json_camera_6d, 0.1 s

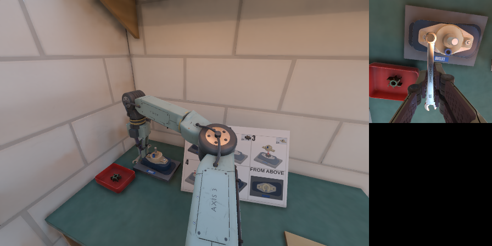R -194 133 655, 0 91 42, 96 12 -27, 10. Base. Camera 545, 0 -90 -44
{"arm": {"position": [-0.194, 0.133, 0.655], "rotation": [0.294, -0.407, 0.865, 0.956, 0.123, -0.267], "gripper": 0.010}, "base": [0.000, 0.000, 0.000]}

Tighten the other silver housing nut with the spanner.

{"arm": {"position": [-0.201, 0.159, 0.670], "rotation": [0.219, -0.424, 0.879, 0.976, 0.093, -0.198], "gripper": 0.000}, "base": [0.000, 0.000, 0.000]}
